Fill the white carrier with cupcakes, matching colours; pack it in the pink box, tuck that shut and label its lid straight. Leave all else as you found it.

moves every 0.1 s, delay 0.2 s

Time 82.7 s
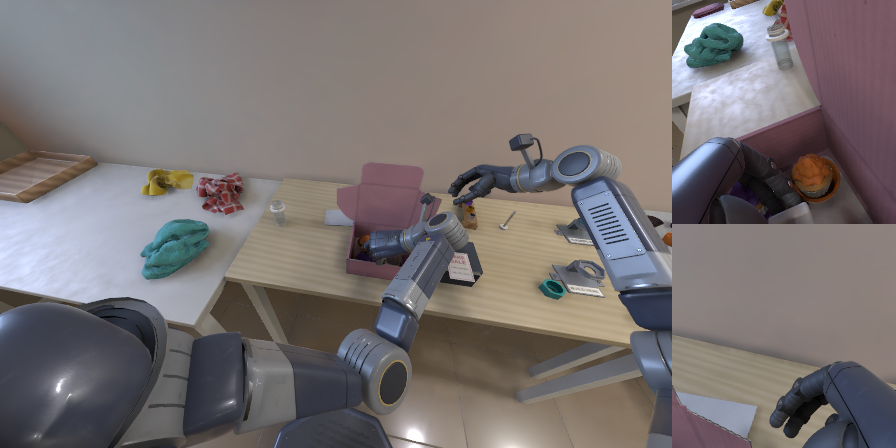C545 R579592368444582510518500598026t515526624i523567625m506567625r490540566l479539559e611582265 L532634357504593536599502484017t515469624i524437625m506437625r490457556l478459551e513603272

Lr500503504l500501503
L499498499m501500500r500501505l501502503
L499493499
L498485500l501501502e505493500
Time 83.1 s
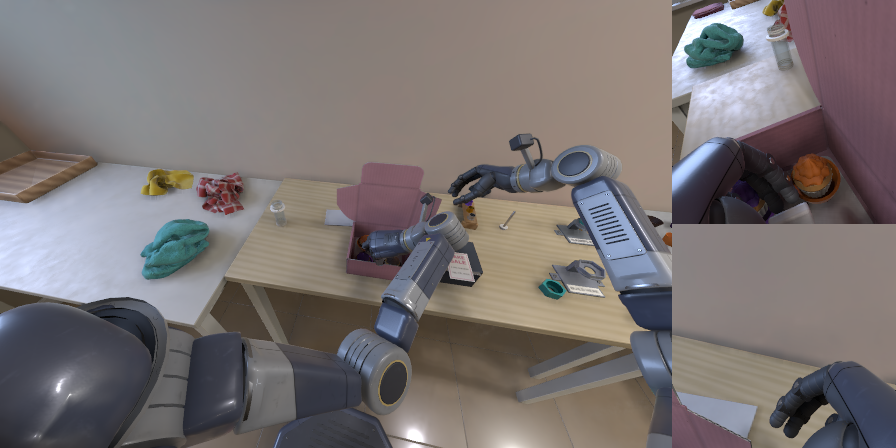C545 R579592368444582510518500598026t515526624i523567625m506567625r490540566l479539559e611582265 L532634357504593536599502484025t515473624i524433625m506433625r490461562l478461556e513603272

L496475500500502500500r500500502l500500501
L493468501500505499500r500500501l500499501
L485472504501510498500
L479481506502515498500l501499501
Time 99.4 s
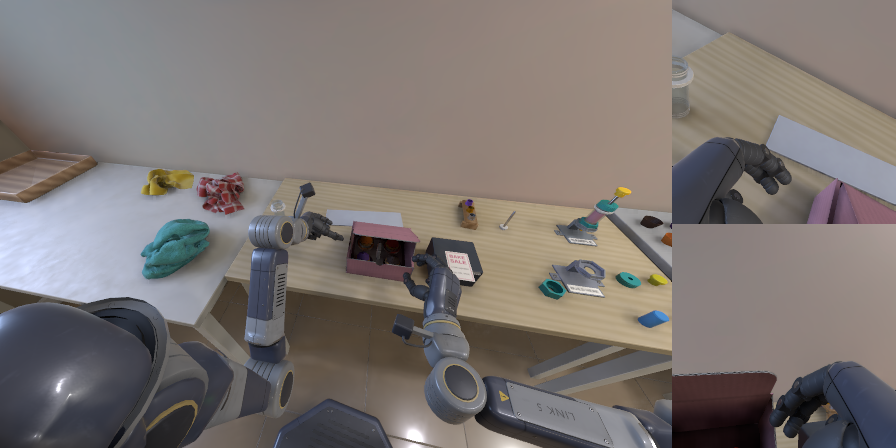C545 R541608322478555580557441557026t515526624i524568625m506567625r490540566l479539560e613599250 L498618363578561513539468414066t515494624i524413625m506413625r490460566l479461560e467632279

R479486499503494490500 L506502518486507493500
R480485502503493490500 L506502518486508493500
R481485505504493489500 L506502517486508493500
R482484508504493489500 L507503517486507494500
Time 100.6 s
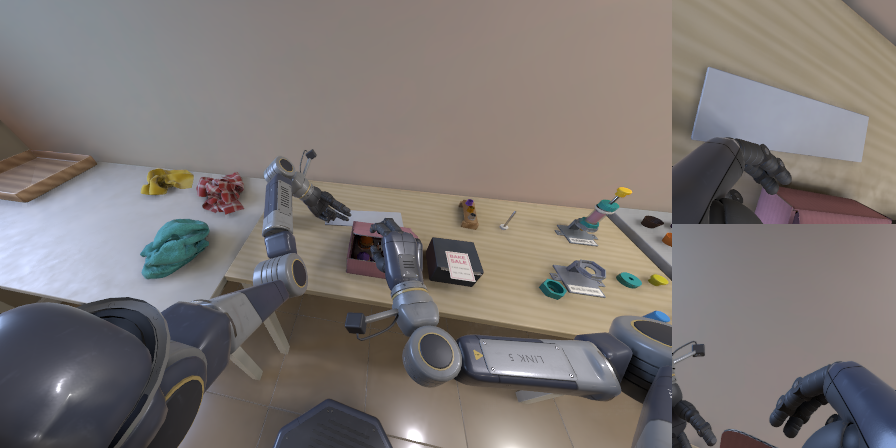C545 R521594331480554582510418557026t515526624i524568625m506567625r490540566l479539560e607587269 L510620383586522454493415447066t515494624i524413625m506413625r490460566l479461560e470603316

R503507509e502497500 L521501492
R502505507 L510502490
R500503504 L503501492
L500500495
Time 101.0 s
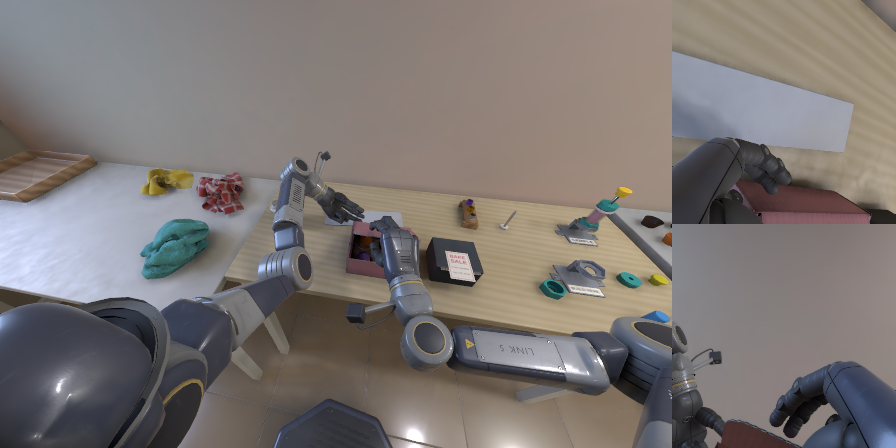C545 R522597336480554582511418557026t515526624i524568625m506567625r490540566l479539560e607586269 L519621381585519451491413451066t515494624i524413625m506413625r490460566l479461560e474604315

hold
hold
hold
hold
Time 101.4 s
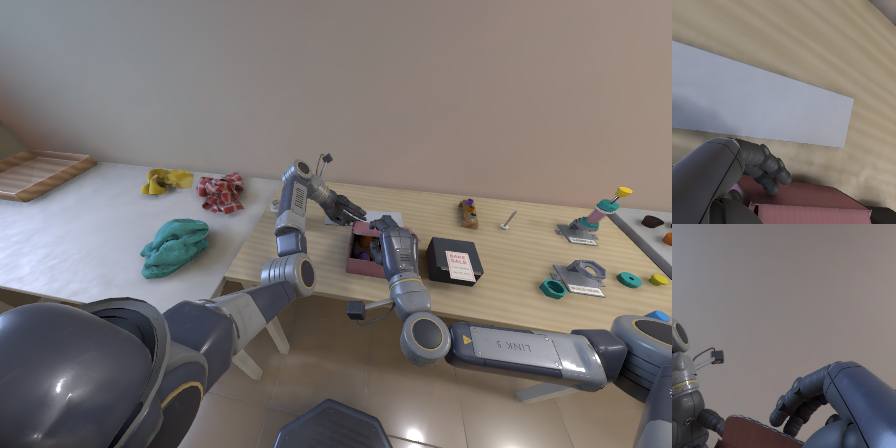C545 R522598337480554582511418557026t515526624i524568625m506567625r490540566l479539560e607587269 L520621379585519452491413451066t515494624i524413625m506413625r490460566l479461560e474605314

hold
R500499498 L500498499
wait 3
Rt500505500i500495500m500496500
hold
Rt500505500i500495500m500496500
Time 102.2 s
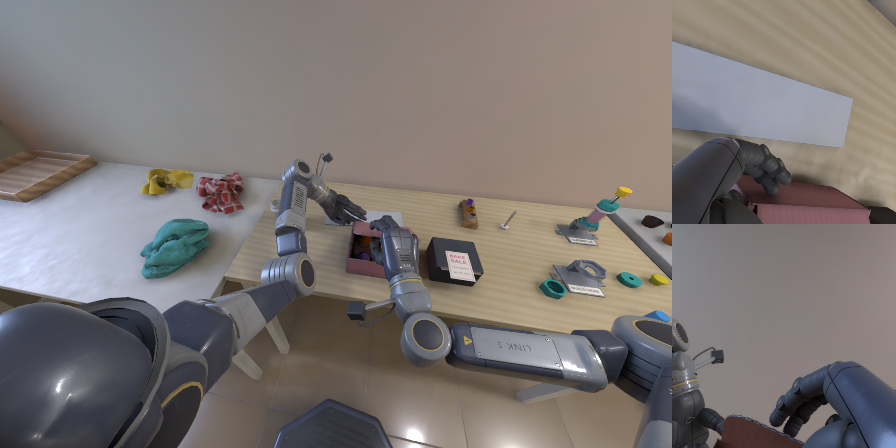C545 R522597337480554582511418557024t515527624i524567625m506566625r490540566l479539560e607587269 L520621379585519452491413451066t515494624i524413625m506413625r490460566l479461560e474605314

Rt500504500i500495500m500496500
Rt500504500i500495500m500496500
Rt500504500i500495500m500496500
Rt500505500i500495500m500496500
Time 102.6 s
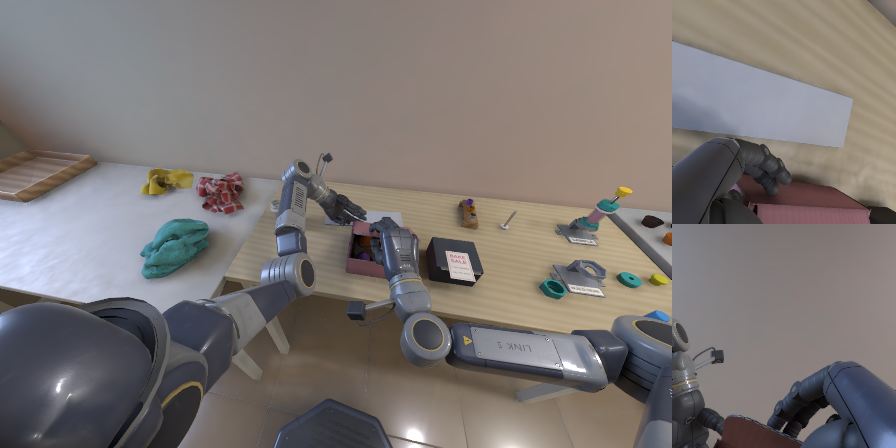C545 R522597337480554582511418557012t515533624i524560625m506560625r490540566l479539560e607587269 L520621379585519452491413451066t515494624i524413625m506413625r490460566l479461560e474605314

Rt500505500i500495500m500496500
Rt500505500i500494500m500496500
Rt500505500i500495500m500496501
R500500499503500499500t499505500i500500499m500496501
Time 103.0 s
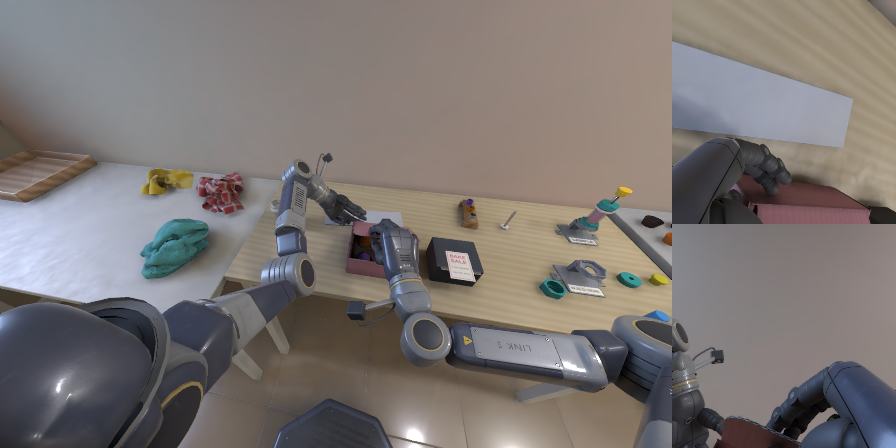C545 R522597337480554582511418557001t516539625i524554626m506555625r490540566l479539560e607587269 L520621379585519452491413451066t515494624i524413625m506413625r490460566l479461560e474605314

R500500500507500498500t500503499i499497499m500500499
R500501501512500498500t501509497i498494498m500498498r500500499l500500499
R500501501515500497500t501513494i498491497m499495496r500500497l501500497
R501501502516500497500t501515494i498490496m499494497e496505501
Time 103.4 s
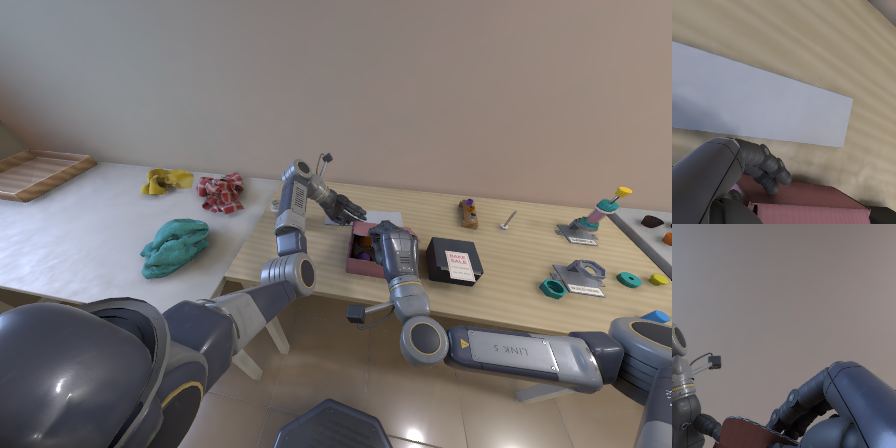C545 R522597337481546587509413548000t515540625i524554626m506554625r490540566l479539560e606588269 L520621379585519452491413451066t515494624i524413625m506413625r490460566l479461560e474605314

R501502503517500497500i498489496r500500497
R501503504517500497500r500500497l501500497
R501503504517500497500
R501503506516500497500i496489496r500500497
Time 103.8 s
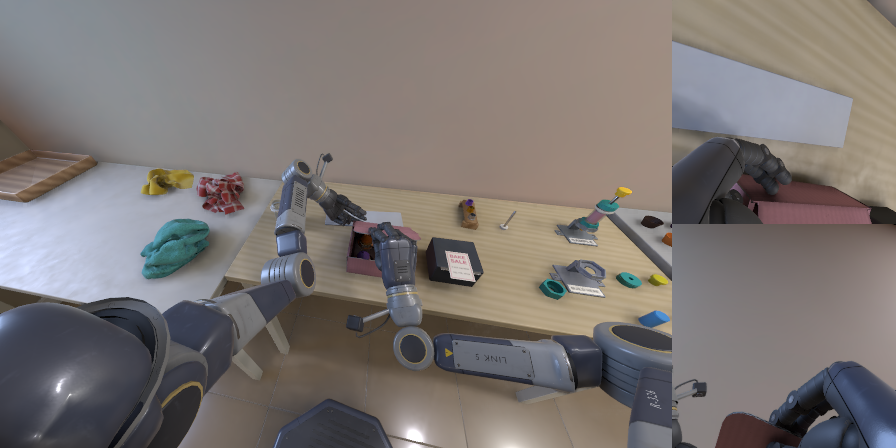C545 R523597339483523596505403525000t516541624i526554626m506553624r491540562l479539556e604591269 L520621379585519452491414451066t515494624i524413625m506413625r490460566l479461560e474605314

R501504510516500497500r500500497l500500498e489502510
R502508512516500496500
R502514511516500496500
R501517509514501497500i496488495r499501498l500501498 Lm498503500
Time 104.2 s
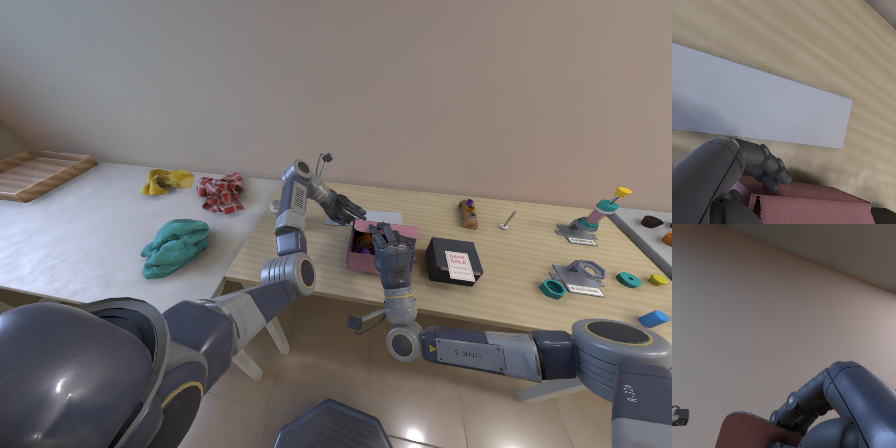C545 R523598342483500599500400500000t516542624i525554627m506553625r491540559l479539553e600593272 L520621380586519452491414450067t515494624i524413625m508410625r490460566l479461560e474605314

R501515507512501498500 Lm498504500
R501509504507500499500 Lm498503500
R500504502503500499500i498491497r500502499l500501499
hold
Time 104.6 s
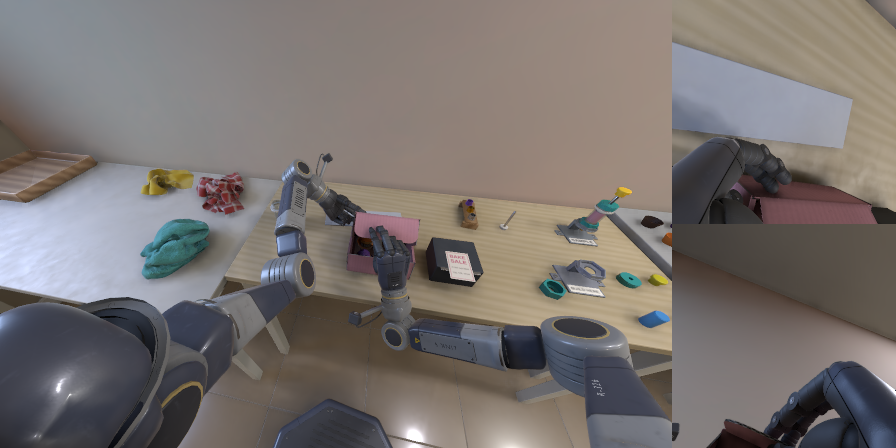C545 R523603344483483597497402482000t515540624i523552626m506554625r490540557l479540552e594598275 L520621379585519452491414450066t515494624i524413625m507412625r490460566l479461560e474605314

hold
hold
R500506499497501501500t501508498i499495498m500497499 L500500498500500499500m499503500
R500513497495501501500t500501500i499500500m500499500 L501500497502500499500
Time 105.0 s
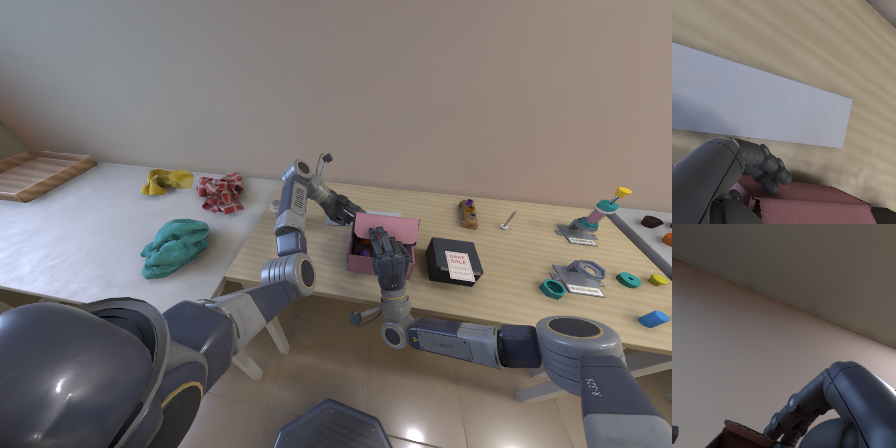C545 R523604345482482597496402481000t515540624i524552626m506554625r490542556l478541551e594598275 L520621380585519452491414450066t515494624i524413625m506412625r490460566l479461560e474605314

R499515497492500501500t500499500i500502500m500501500 L501500496504500499500
R499515498488500502500t500498499i500503500m500501499 L500500496506501499500
R499515498485500502500t501499499i500503499m500500498 L500501496507501499500
R499513498483500503500t501496499i499509500m500501498r500499502l500499501 L500501496509500498500m500501500
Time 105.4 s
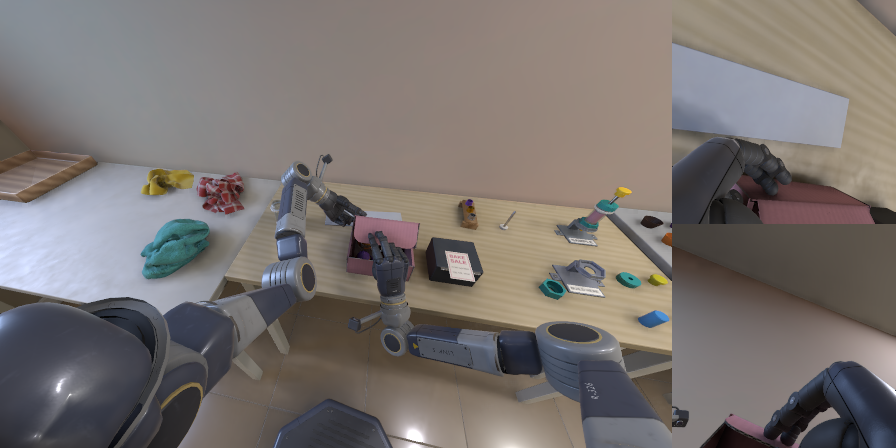C545 R523610343483491598498400491009t514535625i524556627m506562627r490542556l478541551e594601273 L520621379585521452490417445065t515494624i524413625m506414625r490460566l479461560e475607312

R499511497482500503500t502492499i499512499m500504498r500497503l500498505 L499501496509500498500m500500501
R499509497482500503500t502493498i500508499m500502497r500499506l500499504 L498500496509500498500m500499500
R499507497482500503500t501496499m500503498e509495495 L499500496509500498500
R499506497482500503500t499500500r500499503l501500502e509494496 L499501496508500498500
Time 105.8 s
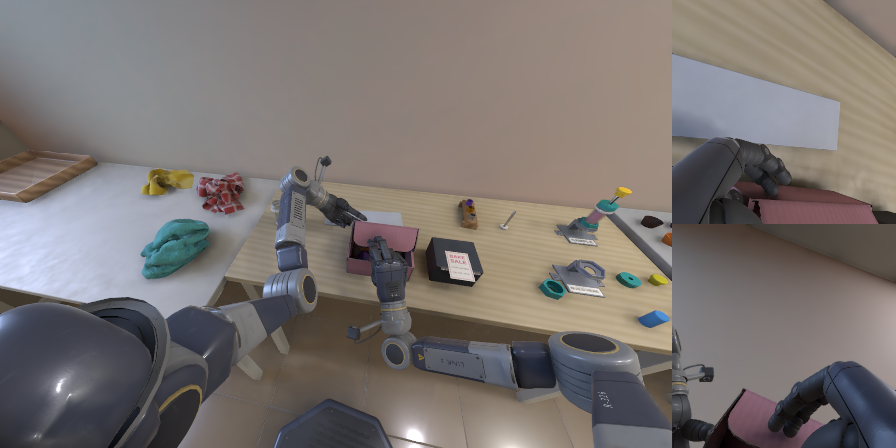C545 R523615342483515597503401515026t515527624i523566625m506569625r490540560l478539555e598601269 L520622377586525455488426434065t515494624i524413625m506414626r490460566l479461560e475612307

R500506497483500503500t499502501r500500502e508495495 L499501496508500498500
R500505497483500503500m500499501r500501503l500500502e507496495 L499501496508500499500m501499500
R500505497483500503500t500501500r500501503l500500502e507496495 L500501495508500499500t498500500
R499506497484500503500m500499501r500500502e506496497 L500501496509500498500
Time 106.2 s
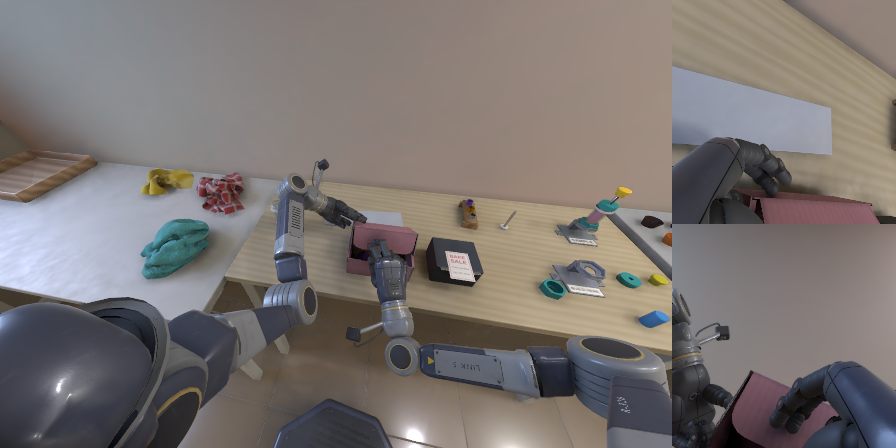C545 R523619340482539590507409541026t515527625i523567625m506570624r490540564l479539557e602598267 L519623376587528459486435426065t517494625i524413625m506413625r490460566l479461560e475616303

R499508495487500503500l500500502e503498498 L500502496510500498500
R499510494489500502500m500500501 L499502496511500498500
R499511493493500501500 L499502495511500498500t497500499
R499512493 L499503495511500498500t496501499
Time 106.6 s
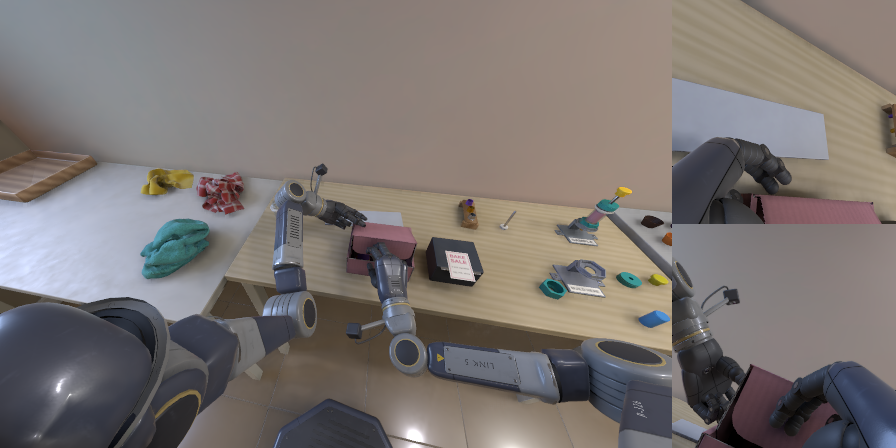C545 R522623338480556580510420559025t515527624i523567625m506568625r490540566l478539559e604597265 L519623375587532463484447417065t517493625i524413625m507413625r490460566l479461560e475620298

R499508496m499501501 L499502496507500498500
L500501498503500499500t495502500
L500501499
Rm500503501 Lt494502500
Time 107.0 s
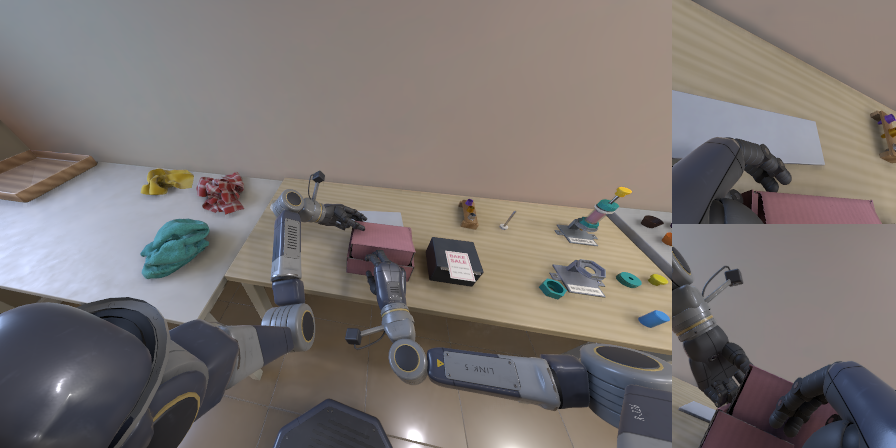C545 R522627336480558579511421561024t515527624i523567625m506567625r490540566l478540559e604599264 L519624374588533467483456412065t517493624i524413625m507413625r490460566l479461560e474623294

Lt494502500
R500499499 L500501498501500500500t493503500
R499498495m500504501 L500501498506500499500
R500498489 L500503497511500499500t492503499
R507498482501501499500 L499505496515499498500
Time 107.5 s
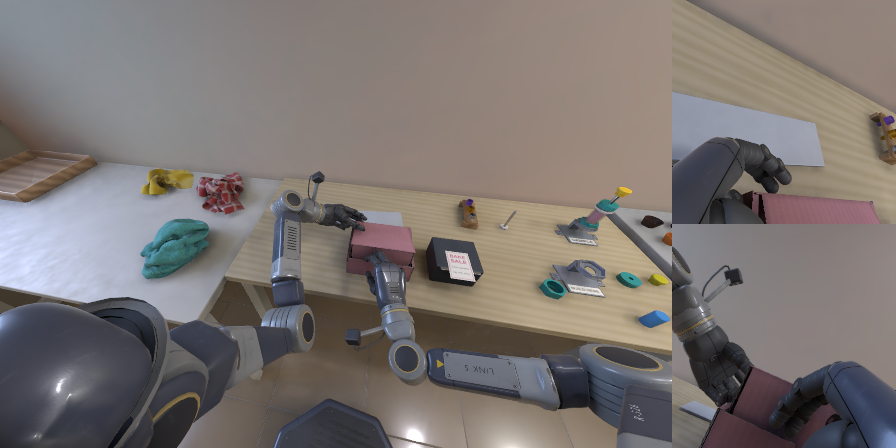C545 R522627335480558579511421561025t515528624i523567625m506568625r490540566l478540559e604599264 L519624374589534468483460410066t516494625i524413625m507413625r490460566l479461560e474624293

R517499478501502499500m500498499e513493489 L499504495517499497500
R531499483502502498500m500496499e521483484 L499504495515500497500
R543500490503503497500e526477479 L499504496512500498500t496500500
R548500490503503497500e526474476 L499503498507500499500t497500500
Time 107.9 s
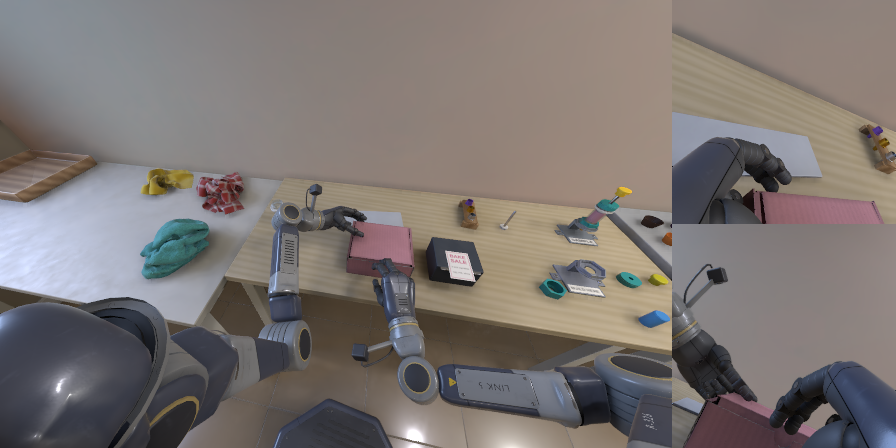C545 R530626328483557581511420559025t515528624i523567625m506568625r490540566l478540559e610596259 L519626373590537477483481403067t513495624i524413625m507413625r490460566l479461560e472628285

R547499488502503497500e524473475 L500502499t497500500
R547499487502504497500e521475472 Lt496499500
R547499487503504497500e519484457
R547498488503503497500e516490445
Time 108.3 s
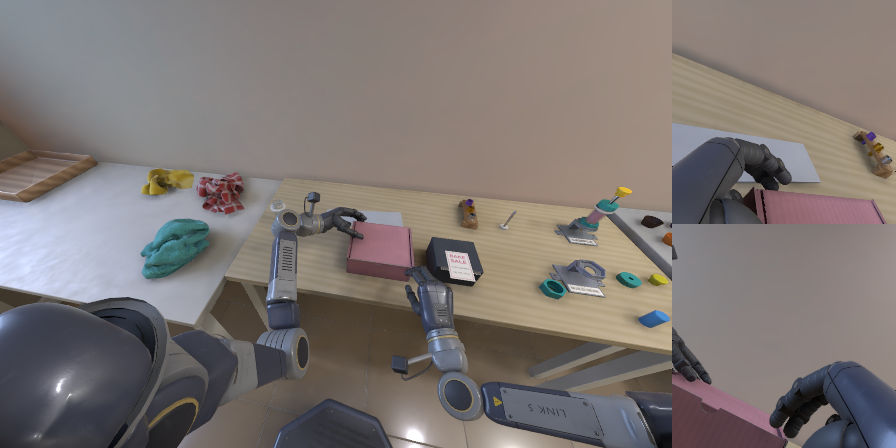C545 R551626323489554583510417555024t515528624i523567625m506567625r490540566l478540559e620585247 L519626373590537479483487402067t515495624i524413625m507413625r490460566l479461560e472629284

R546499488503503497500e511492446
R542499489503503498500e506492454 Lt496498499
R536499492502503498500e502493465
R525499495501502498500e501493479
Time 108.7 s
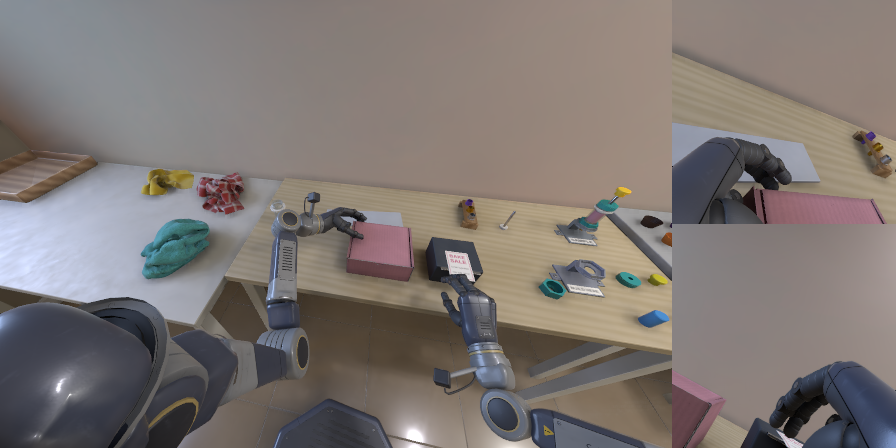C545 R571626318495551586509414551024t515528624i523567625m506567625r490540566l478540559e625580225 L519626373590537479483487402067t515495624i524413625m507413625r490460566l479461560e471629284

R514499497501501499500e501495490 Lt496498500
R506499499e500498496 Lt496497500
hold
hold
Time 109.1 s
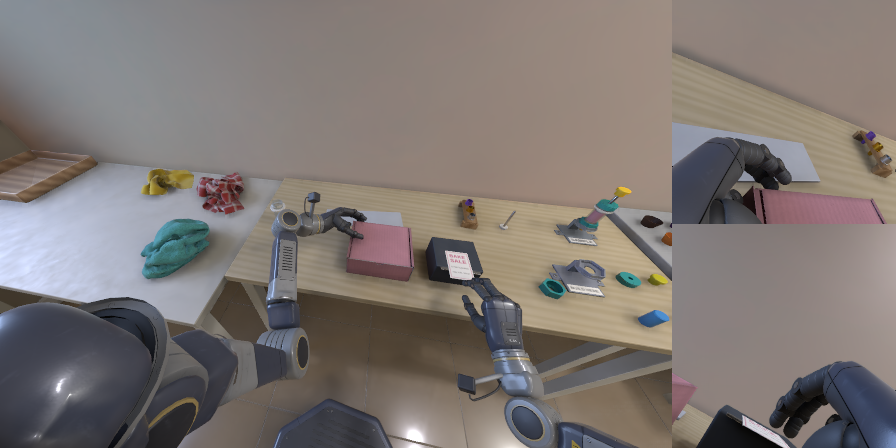C545 R580626317498550587509414549024t515528624i523567625m506567625r490540566l478540559e626578218 L519626373590537479482487402067t515495624i524413625m507413625r490460566l479461560e471629284

Lt496496500
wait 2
R498500500
Lt496496500
R499499500
Lt496495500
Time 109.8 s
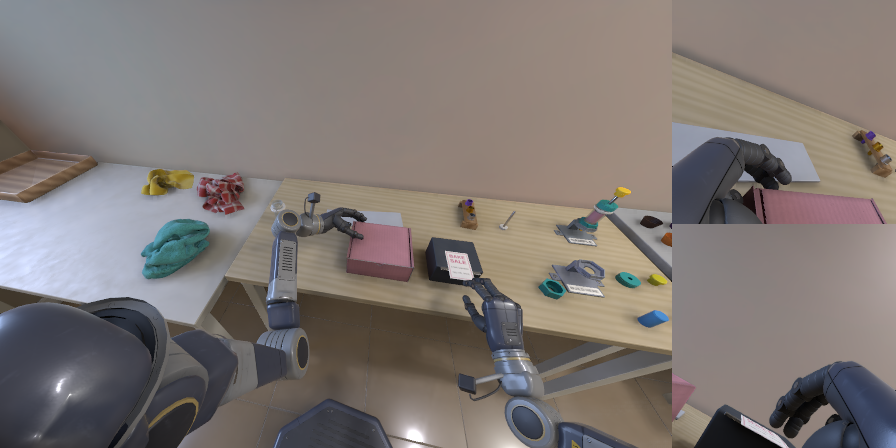C545 R579626317498549587509414549024t515528624i523567625m506567625r490540566l478540559e626579218 L519627373590537479482487402067t515495624i524413625m507413625r490460566l479461560e471629284

hold
Lt497494500i500502500m500501500
R500500502 L500500502500500500500t499489500i500510500m500509500
R501501506e498507499 L501496505499500500500t500487500i500513500m500512500
R501502511e497512496 L501489507500499503500t500488500i500512500m500512500
R501501513e495516494 L501480505503498507500t500490500i500512500m500512500
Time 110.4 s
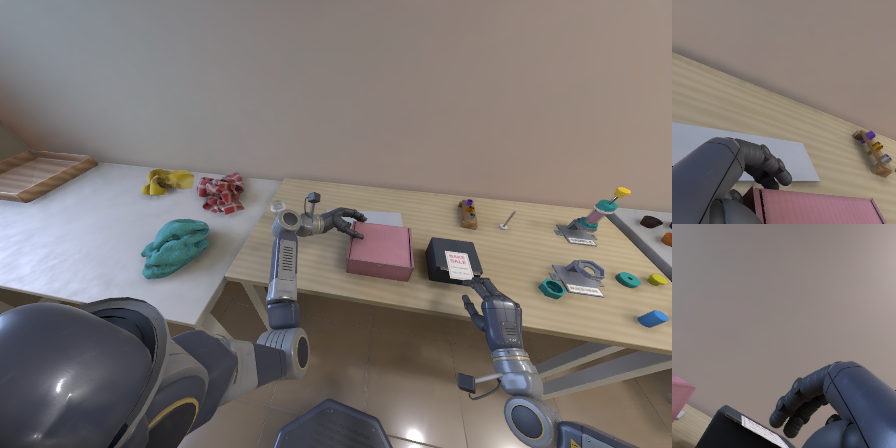C545 R579626318498549587509414549024t515528624i523567625m506567625r490540566l478540559e625580218 L519626374590537478482487402056t515489624i524419625m507417625r490460566l479461560e472629286

R502500513e495515496 L499474501505497511500t500491500i500512500m500512500
R502500512e496512499 L498474497507497513500t500491500i500511500m500512500
R501500510e497509502 L497475494508497513500t500490500i500505500m500506500
R501500508e499504505 L495478491508497512500t500500499i500501500m500501500
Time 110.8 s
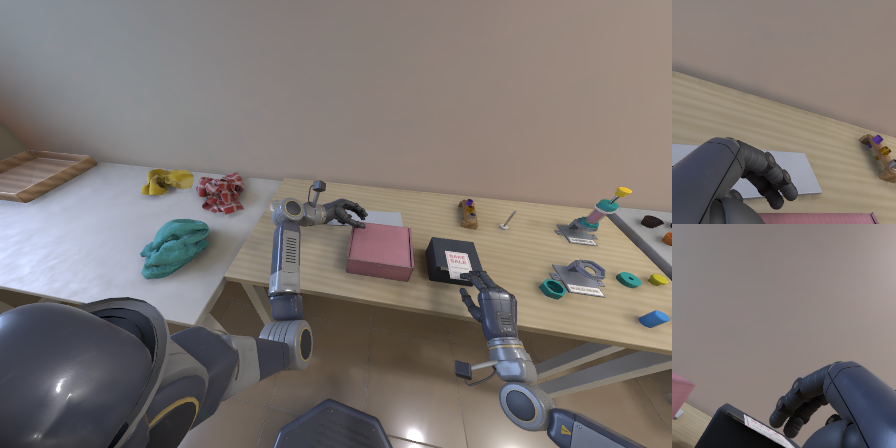C545 R580626323498549587509414549024t515528624i523567625m506567625r490540566l478540559e623585216 L519618375585549484487490401027t515476624i524434625m507433626r490460566l479461560e473626288

R500499506 L494482491506498511500t501493498i499505499m499505498r500500498l500500499
L495487493504499508500t500497500i500501500m500502500r500499500l500499500
R499500499 L497492496503499504500t500496499i500502499m500503499r500500499
Lt500491498i500504499m500504499r500499498l500499498
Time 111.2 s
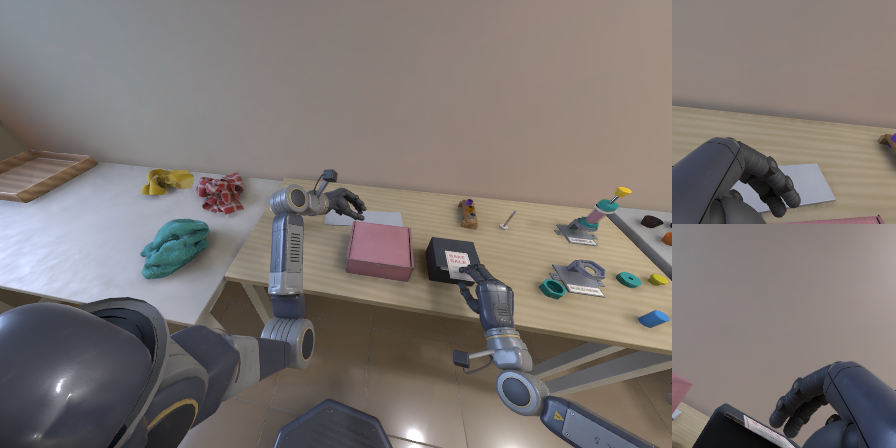C545 R581626327498549587509414549024t515528624i523567625m506567625r490540566l478540559e623586217 L517610372576565493492498400015t515469623i523440625m506439625r490460565l479461559e474626289

Lt500501500i500501500m500501500r500500501l500501500
Lt500496500i500502500m500502500r500500499l500500499
R499499500 Lt499504502i500496501m500496501r500500502l500500501
Lm500497501r500500501l501500501
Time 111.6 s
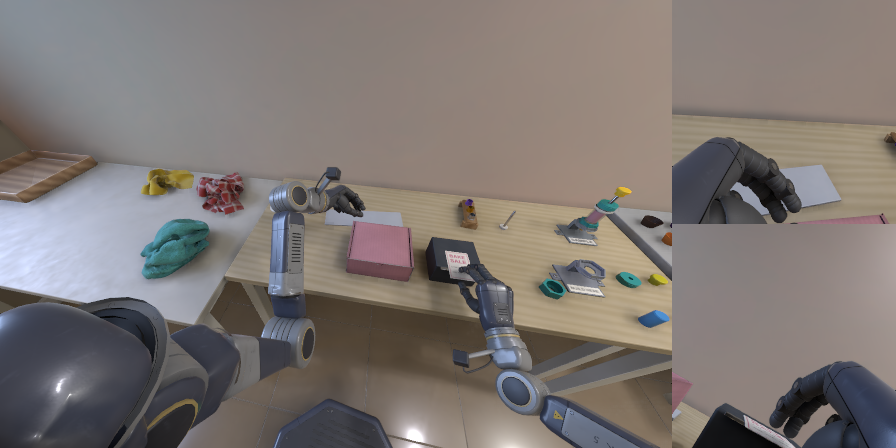C545 R581627327498549587509414549024t515528624i523567625m506567625r490540566l478540559e623587217 L516609372574567495493500400007t515464623i523442625m506442624r490460565l478461558e474626289

hold
hold
L499500500t500501500
hold
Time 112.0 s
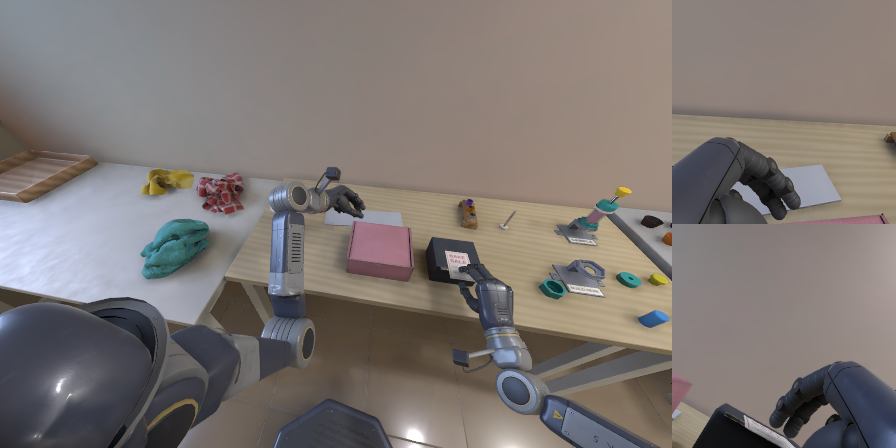C545 R581626327498549587509414549024t515528624i523567625m506567625r490540566l478540559e623587217 L516609372574567494493500400013t515467624i523439625m506439625r490460566l479461560e474626289

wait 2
Rt500504500i500496500m500495500
hold
Rt500504500i500496500m500495500
Rt500504500i500496500m500495500
Ri500496500m500495500
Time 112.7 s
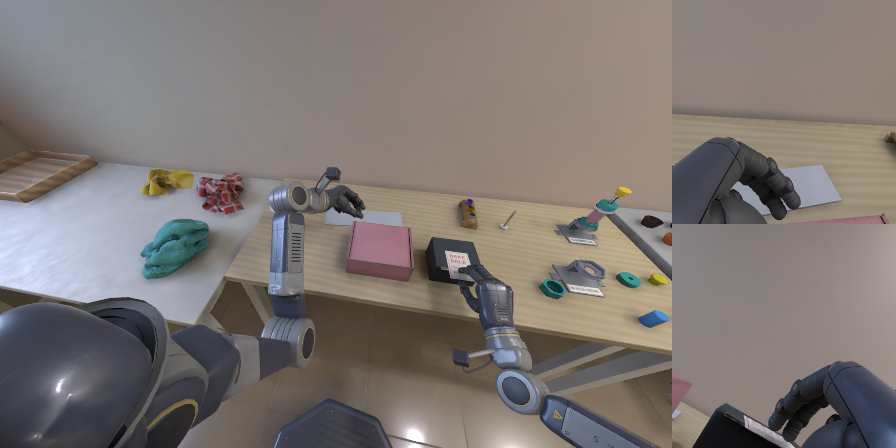C545 R581626327498549587509414549016t515531624i523563625m506562625r490540566l478540559e623586217 L516609372574567494493500400014t515468624i523439625m506439625r490460566l479461560e474626289

Rt500504500i500496500m500495500
Rt500504500i500495500m500495500
Rt500504500i500495500m500500499
Rt500504500i500495500m500500499
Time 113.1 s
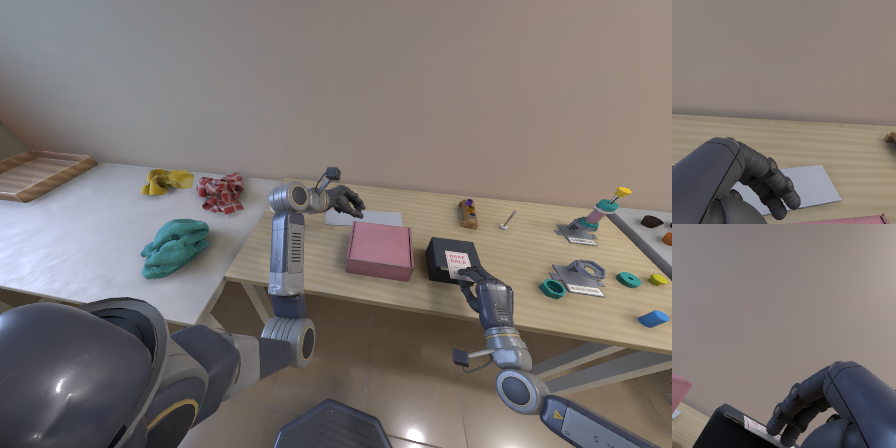C545 R581626327498549587509413549007t515536624i523558625m506557626r490540566l478540559e623586217 L516609372574567494493500400014t515468624i523439625m506439625r490460566l479461560e474626289

Rt500504500i500495500
Rt500504500i500500499
Rt500505500i500500499
Rt500505498i499495498m500498499
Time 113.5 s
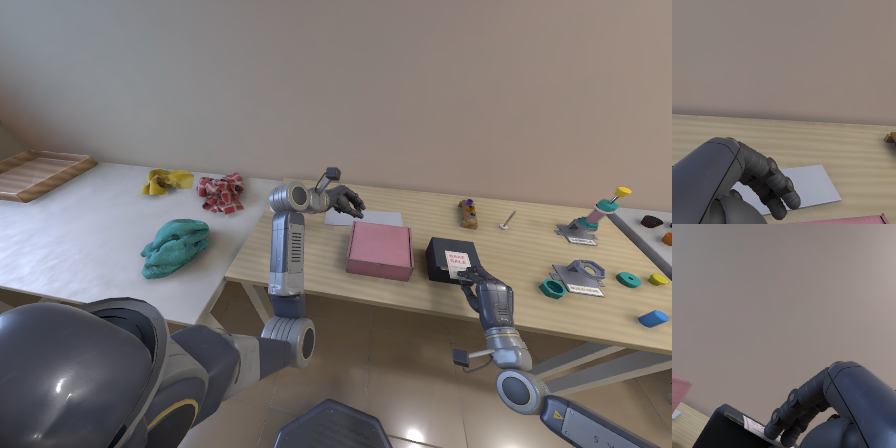C545 R581626327498549587509413549003t515538625i524555626m506558625r490540566l478540559e623586218 L516609372574567494493500400014t515468624i523439625m506439625r490460566l479461560e474626289

Rt501510496i498491498m500495498r500500498l501500498
Rt502515493i497488496m500492496r500500497
Rt502515494l501500497
R499498500r500500497
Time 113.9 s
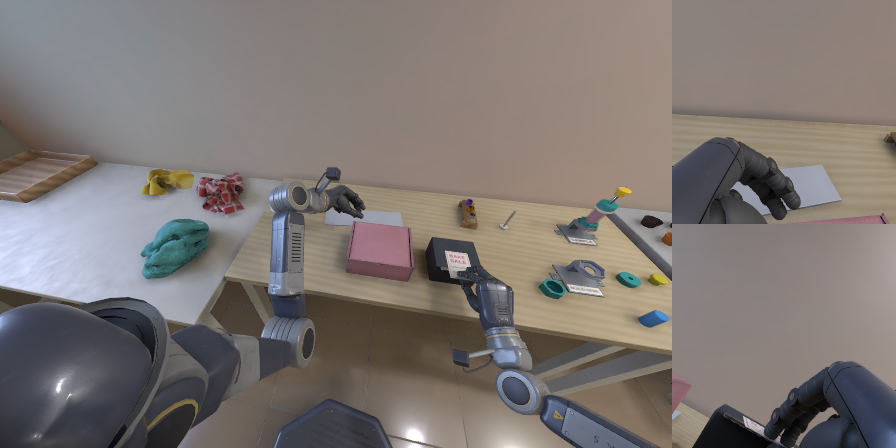C545 R581626327498549587509413549000t515541624i524554626m506556624r490540564l479540558e623586218 L516609372574567494493500400014t515468624i523439625m506439625r490460566l479461560e474626289

R499493500r500500497l500500498 L499500499
R500486501m499495498l500500498
R500477502r500500497l500500498
R500470502l500501498
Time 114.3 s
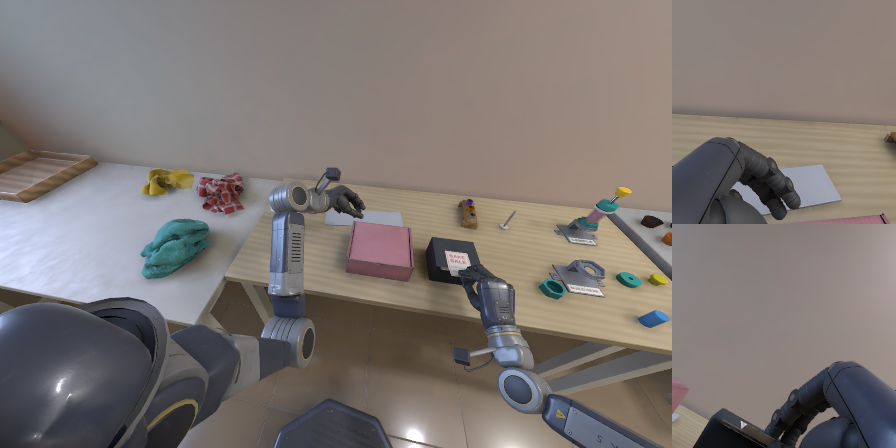C545 R581623327498550587509414549000t515543623i523553625m506554623r491540561l479540555e624585217 L516609372574567494493500400014t515468624i523439625m506439625r490460566l479461560e474626289

R499466502r500501497l500501498
R490469507t501507498i499494498m500498500l500501498 L499499499
R476477514501501501500l500501498e500505524
R463488519t501507497m500498499r499501499e496518538
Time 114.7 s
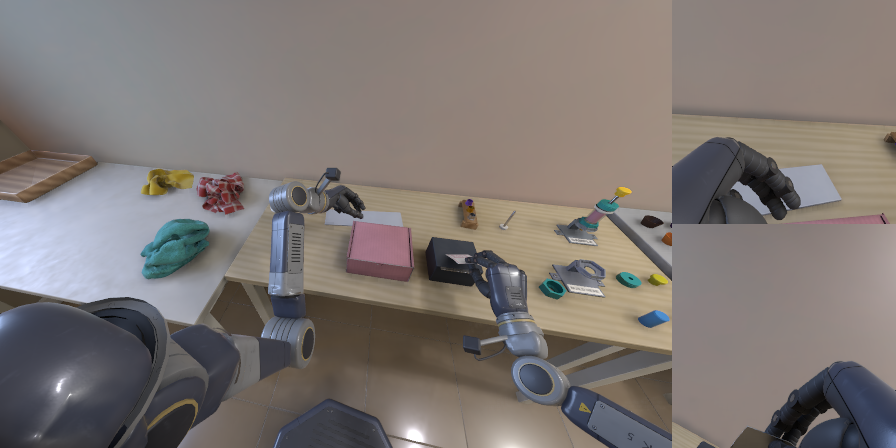C545 R580610330498550587509414550000t515543623i523552625m506555624r491541558l479541553e625579217 L516609372574567495493500400014t515468624i523439625m506439625r490460566l479461560e474626289

R455498521m500497498l500501499e490527546
R453502521500501501500e484531549
R453503520i499495498r500501499e478531548
R453503520501501501500e474528547
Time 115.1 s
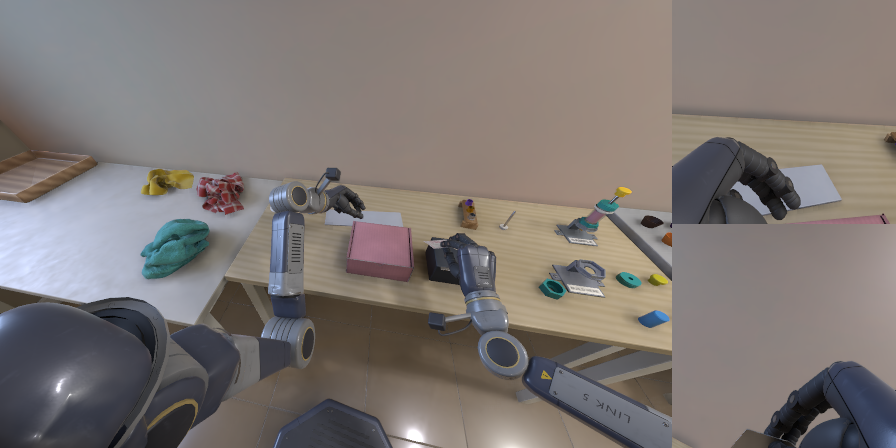C545 R562608339498549587511414549000t515542623i523552625m506555624r490541557l478542551e621589235 L516609372574567494493500400014t515468624i523439625m506439625r490460566l479461560e474626289

R453503520501501501500e469526545
R455503519500501501500e467523540
R460503517e468518534
R469502513501501500500r500501500e474511527
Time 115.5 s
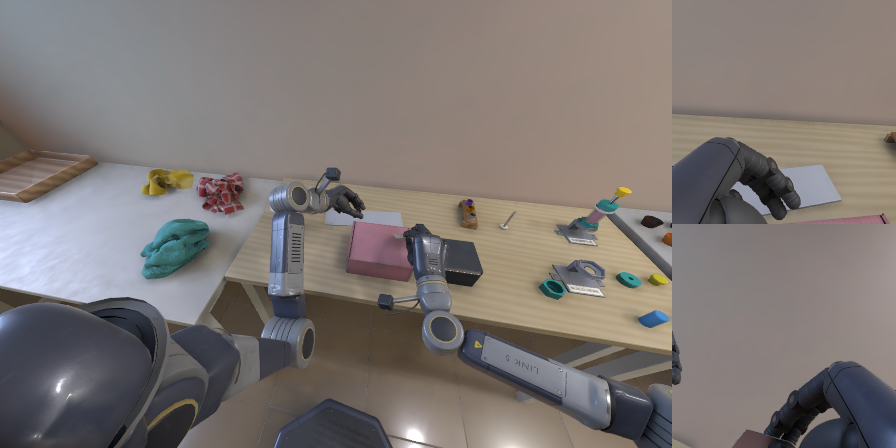C545 R542609348499549587513414549000t515542623i523551625m506555624r490542556l478542551e609601255 L516609372574567495493500400014t515468624i523439625m506439625r490460566l479461560e474626289

R480500508
R489500503
hold
R500499499500500501500
